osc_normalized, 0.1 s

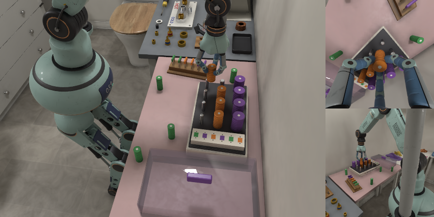R 490 -31 168, -1 -1 -100, 97 26 -1, 23, tips 0 -20 146, 18 10 146, -16 9 146. Base. Camera 499 -810 814, -17 65 -74, 98 18 -7

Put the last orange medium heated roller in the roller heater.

[0.083, 0.054, 0.016, 0.000, 0.000, 0.000, 0.88, 0.000, 0.000, 0.000, 0.000, 0.000, 0.000, 0.000, 0.000, 0.000, 0.000, 0.000, 0.000]
